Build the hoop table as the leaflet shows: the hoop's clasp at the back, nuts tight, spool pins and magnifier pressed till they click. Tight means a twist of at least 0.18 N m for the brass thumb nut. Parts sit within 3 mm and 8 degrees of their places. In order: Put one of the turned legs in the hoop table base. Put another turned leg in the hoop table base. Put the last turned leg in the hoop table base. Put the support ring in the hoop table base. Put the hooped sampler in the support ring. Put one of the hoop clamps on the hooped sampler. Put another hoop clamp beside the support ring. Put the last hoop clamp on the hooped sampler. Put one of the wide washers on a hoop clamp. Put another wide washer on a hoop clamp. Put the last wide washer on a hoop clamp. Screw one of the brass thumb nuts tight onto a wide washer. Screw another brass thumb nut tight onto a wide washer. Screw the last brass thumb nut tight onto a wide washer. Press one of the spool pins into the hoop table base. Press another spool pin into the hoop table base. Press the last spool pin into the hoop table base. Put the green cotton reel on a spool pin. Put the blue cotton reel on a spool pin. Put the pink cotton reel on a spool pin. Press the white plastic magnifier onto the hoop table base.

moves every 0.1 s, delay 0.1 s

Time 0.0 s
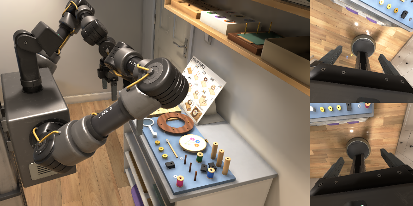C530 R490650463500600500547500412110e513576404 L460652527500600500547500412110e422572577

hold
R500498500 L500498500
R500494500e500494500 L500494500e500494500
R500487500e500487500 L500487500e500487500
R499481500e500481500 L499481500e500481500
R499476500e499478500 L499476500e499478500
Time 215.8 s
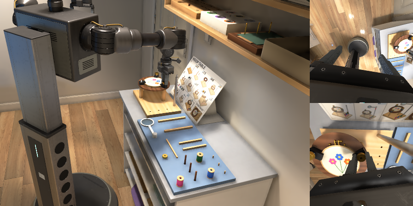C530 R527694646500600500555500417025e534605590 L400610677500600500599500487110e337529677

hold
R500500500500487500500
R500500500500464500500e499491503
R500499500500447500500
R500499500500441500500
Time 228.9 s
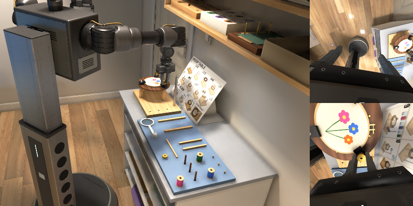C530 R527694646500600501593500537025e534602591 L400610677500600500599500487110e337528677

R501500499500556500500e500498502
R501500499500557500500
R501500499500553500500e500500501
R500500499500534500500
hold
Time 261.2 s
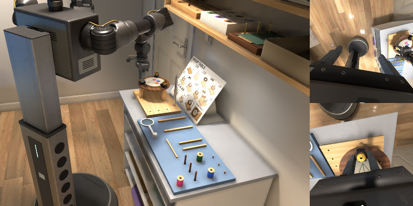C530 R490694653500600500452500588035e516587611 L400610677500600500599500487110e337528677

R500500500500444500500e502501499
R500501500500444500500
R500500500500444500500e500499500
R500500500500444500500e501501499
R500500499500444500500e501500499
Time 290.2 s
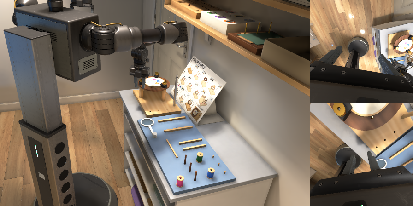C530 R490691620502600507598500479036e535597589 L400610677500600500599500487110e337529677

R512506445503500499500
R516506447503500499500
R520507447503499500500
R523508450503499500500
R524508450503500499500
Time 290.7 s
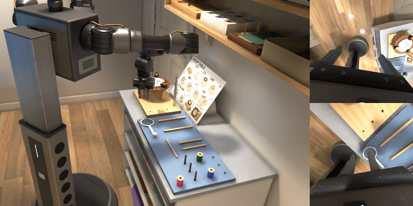C530 R498694592503599513598500479036e546602562 L400610677500600500599500487110e337528677

R525508450503500499500
R526507451503500499500
R527507452503500499500
R526507452504499499500
R526507451504499499500
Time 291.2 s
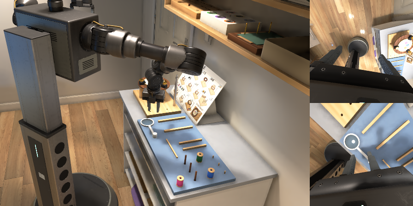C530 R512698567504598518598500479036e546603514 L400610677500600500599500487110e337528677

R526507452503499499500
R527507452503500499500
R527507451504500499500
R526507452504499499500e466484459
R526507451503499499500
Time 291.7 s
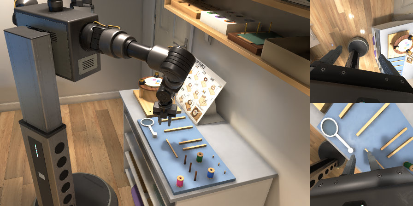C530 R527702541505597525598500480036e529593479 L400610677500600500599500487110e337528677

R527507452503500499500
R526508451503500499500
R526507453504499499500e482495485
R525507453503499499500e486499489
R522506458503500499500
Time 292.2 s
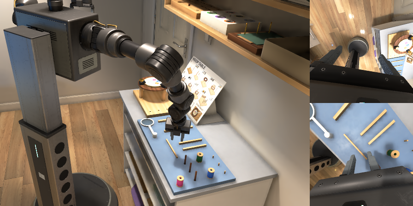C530 R541706516506595531598500481036e516588467 L400610677500600500599500487110e337528677

R519505465
R515504474501500499500
R510503482501500500500
R505501491
R502500497
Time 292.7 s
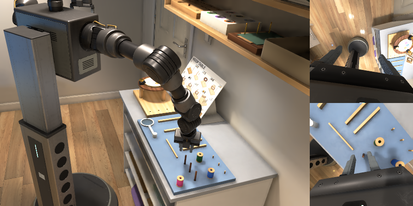C530 R550708502506594534598500481036e514588465 L400610677500600500599500487110e337528677

hold
hold
hold
R500500500500500500486
hold
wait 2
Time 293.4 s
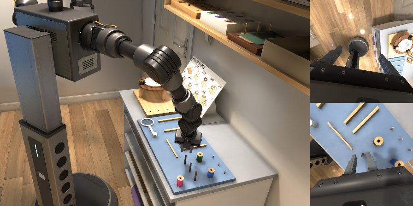C530 R550708501506594534598500481022e514589465 L400610677500600500599500487110e337528677

hold
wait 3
R500509500
R500517500
R500521501
R500520500
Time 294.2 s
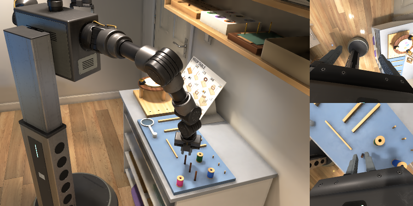C530 R550713502506594534598500481022e516591467 L399610677500600500599500487110e337528677

R500517500
R500512500
R499506500
R499502500
hold
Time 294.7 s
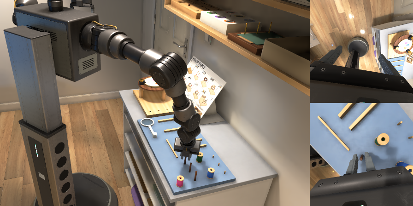C530 R550719502506594534598500481022e520596470 L400610677500600500599500487110e337528677

R500500500
hold
R500500500500500500478
hold
hold
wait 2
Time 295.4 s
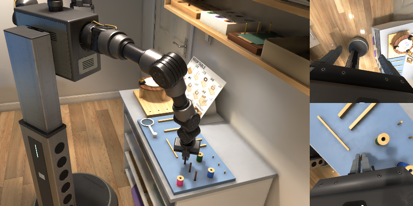C530 R550720502506594534598500481006e520596470 L400610677500600500599500487110e337528677

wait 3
R500485500
R500469501
R498459508
R497460518
R496473534
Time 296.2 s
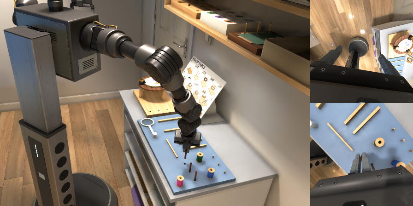C530 R550707504507594533598500481006e515589466 L400610677500600500599500487110e337528677

R495489549
R494499558
R494501558
R493501557
R492500557
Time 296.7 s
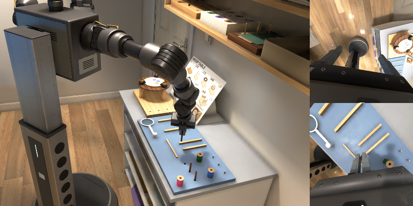C530 R546703530506594533598500481006e520588470 L400610677500600500599500487110e337528677

R492500557
R493500557
R493501557
R493501557
R493501557
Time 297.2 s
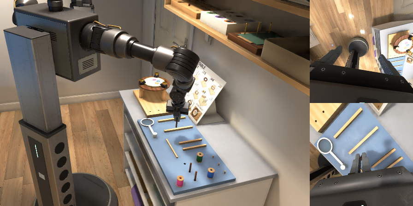C530 R542703560506594534598500481006e534596486 L400610677500600500599500487110e337528677

R493500557
R493500557e522513551
R493500557e520510554
R493500557e517508556
R493501556
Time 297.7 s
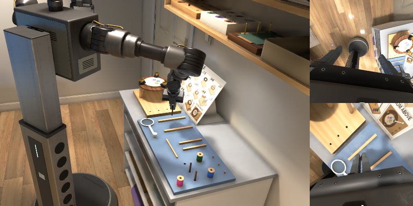C530 R537703590506594534598500481006e545603512 L400610677500600500599500487110e337528677

R493501556
R493502554
R494507547
R495513538
R497517523
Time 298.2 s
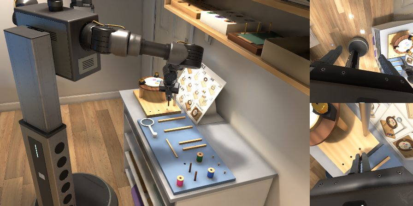C530 R533706617506594533598500481006e548608541 L400610677500600500599500487110e337528677

R498517511
R500511503
hold
hold
hold
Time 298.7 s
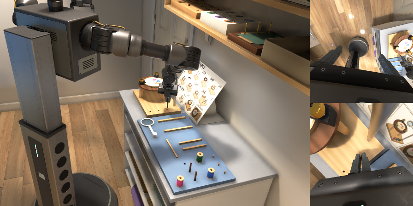C530 R533711621506594534598500481006e547613548 L400610677500600500599500487110e337528677

hold
hold
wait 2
R499503500e500499503
R499507500
R500508500
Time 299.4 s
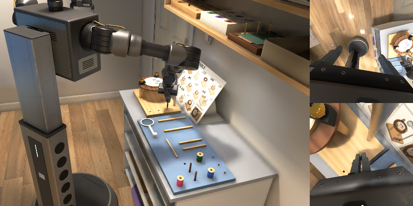C530 R533712621506594534598500481006e547613548 L400610677500600500599500487110e337528677

R500506500
R500505500
R500505499
hold
hold
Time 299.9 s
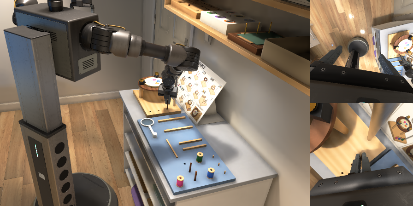C530 R533715621506594534598500481006e547615549 L400610677500600500599500487110e337528677

hold
R500504500
R500508500
R500510500
R500509500
R500509500
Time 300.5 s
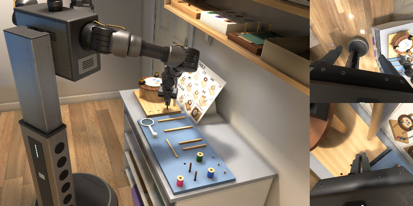C530 R533717621507594534598500481006e546616549 L399610677500600500599500487110e337528677

R500510500
R500508500
hold
hold
R500503500
R500500500
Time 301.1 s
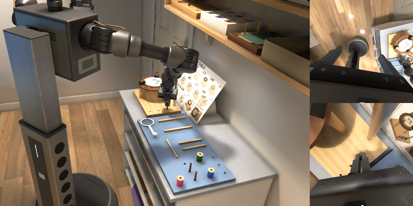C530 R533718621507594534598500481006e546617550 L399610677500600500599500487110e337528677

R500499500
hold
hold
hold
hold
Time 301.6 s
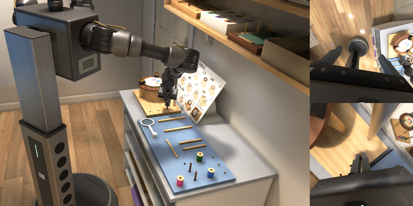C530 R533718621506594534598500481006e546617550 L400610677500600500599500487110e337528677

R500499500500500500516
hold
hold
hold
hold
hold
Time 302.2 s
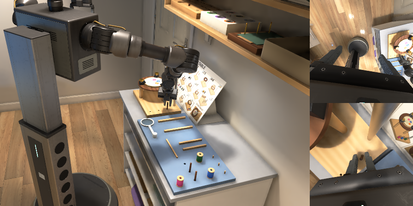C530 R533718621506594534598500481022e546617550 L400610677500600500599500487110e337528677

R501488492
R502478481
R505481466
R506492452e502486454
R507498444
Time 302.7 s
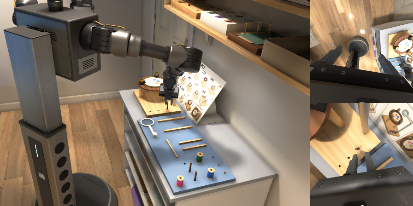C530 R534712611507594534598500481022e548612541 L400610678500600500599500487110e337528677

R508498444
R508499444
R508498444
R507498445
R507499444
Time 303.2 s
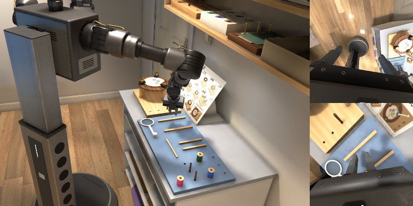C530 R539711582507594534598500481022e545606513 L400610677500600500599500487110e337528677

R508499444
R508498443
R508498443
R508498445
R508499445e479484469
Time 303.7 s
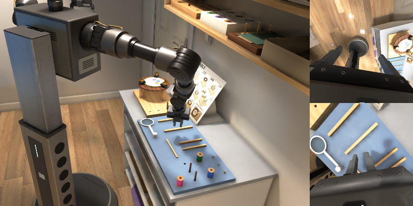C530 R544710552506594534598500481022e536598490 L400610677500600500599500487110e337528677

R507499444e478485470
R508498444e479486475
R508498445e481486479
R507499444
R508499445
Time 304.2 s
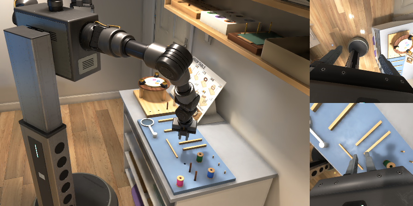C530 R549709523506594534598500481022e525590475 L400610677500600500599500487110e337528677

R508498445
R508498446
R506499452
R505499459
R504499470
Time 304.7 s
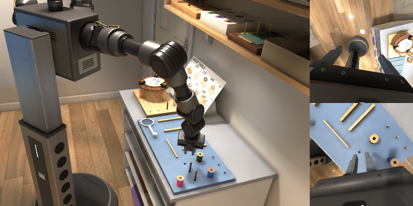C530 R553708496506594534598500481022e519586470 L400610677500600500599500487110e337528677

R504499479
R502500489
hold
hold
hold
hold
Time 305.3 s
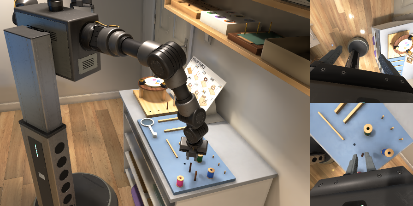C530 R555708488506594534598500481022e518586469 L400610677500600500599500487110e337528677

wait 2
R500508501
R501517501e505515503
R501522501e508518506
R502520500500500499500e516514514
R503515498499500499500e526509525
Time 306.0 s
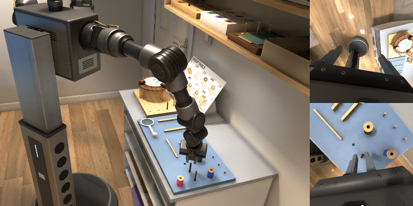C530 R555714489506594534598500481022e520591471 L400610677500600500599500487110e337528677

R500512499e529508530
R497508501500500500500e520508521
hold
R499500500
hold
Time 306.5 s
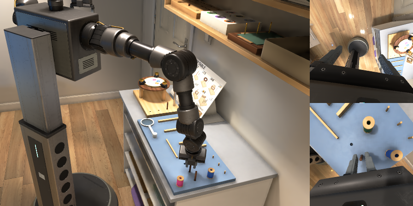C530 R555720489507594533598499481022e530595481 L400610678500600500599500487110e337528677

hold
R500499500500500501478
hold
hold
hold
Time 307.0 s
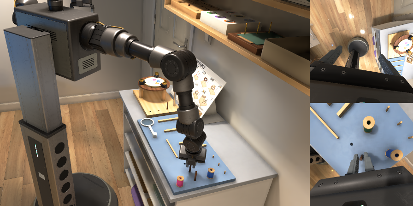C530 R555719489506594534598500481010e530595481 L400610677500600500599500487110e337528677

hold
hold
hold
hold
R499485500e493485492 Le500500499
R499469501e485469484
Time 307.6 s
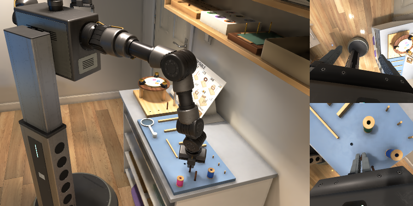C530 R555719489506594534598500481006e530595481 L400610677500600500599500487110e337528677

R498459507
R495460519
R491474534
R489489548
R488499556
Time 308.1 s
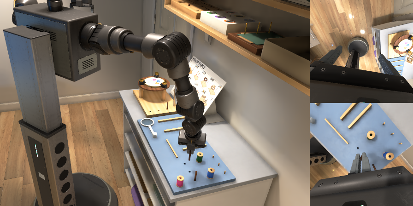C530 R552702496507594533598499481006e522578474 L399610677500600500599500487110e337528677

R487501556
R486501555
R485500555
R485500556
R486500556
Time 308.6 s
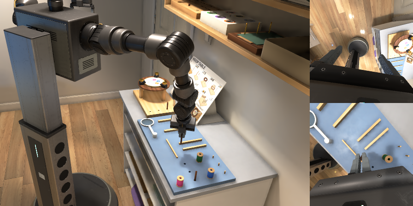C530 R545702525506594533598500481006e526580478 L400610677500600500599500487110e337528677

R487501556
R487501556
R486501556
R486500555
R486500555
